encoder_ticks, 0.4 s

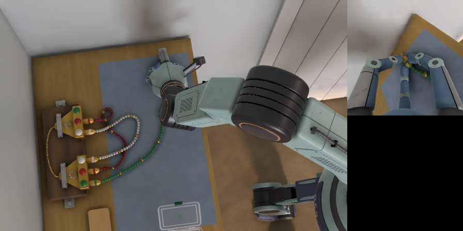R joints 28 40 110 75 -37 156, 394 -417 16, 9 -76 -64, -7 64 -77, 15, tips 0 -15 145, 14 6 145, -14 7 145. Torso joints 227. Base. Camera 429 124 1299, -4 -29 -96, -99 10 1
2372,2507,3301,2897,1631,3817,15,0,-15,145,14,6,145,-14,7,145,227,0,0,2048

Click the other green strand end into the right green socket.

2371,2516,3298,2891,1629,3825,9,0,7,133,-13,-8,126,13,-7,126,227,0,0,2048
